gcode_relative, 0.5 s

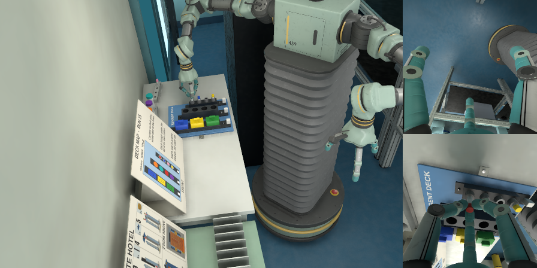R 318 -467 94, 3 4 -100, -44 90 3, 9, tips 0 -13 146, 11 6 146, -11 6 147. L 455 381 272, 0 0 -100, 0 -100 0, 142, tips 0 82 147, 71 -41 147, -71 -41 147. Base. Camera 1297 593 1136, -51 -53 -67, -65 75 -11

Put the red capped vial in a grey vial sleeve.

T1 G91 G1 X-0.4 Y-0.2 Z-12.3 A0.0 B0.0 C0.0 S0.0
